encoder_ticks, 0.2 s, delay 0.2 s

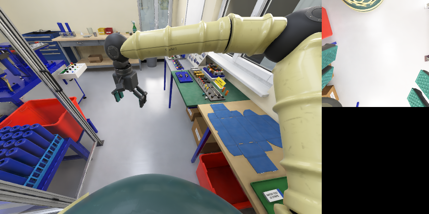R joints 119 1 89 105 118 82 -78, 461 282 1124, 0 0 -100, 0 100 0, 112. Torso joints 605. Base. Head 18 43. Camera 132 26 1458, 69 23 -69, 31 -95 0
3398,2057,3062,3242,3389,2986,1162,112,605,0,0,2048,2255,2539

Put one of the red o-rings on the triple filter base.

3399,2058,3062,3243,3388,2986,1163,112,605,5,0,2031,2255,2540
